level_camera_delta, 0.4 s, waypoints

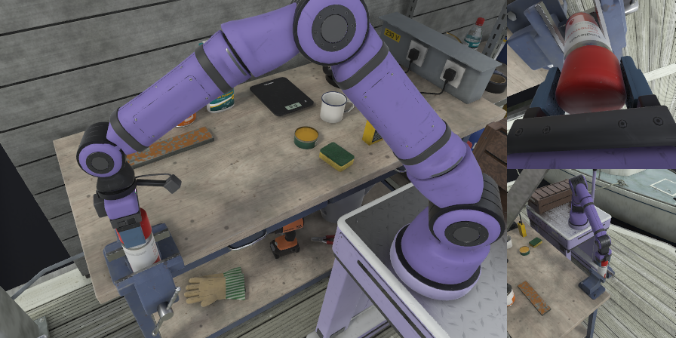R -243 618 459, 7 99 -13, 33 -15 -93, 65. Camera 1737, 0 70 71, 100 0 0

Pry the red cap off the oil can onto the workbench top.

R500461499508501504490
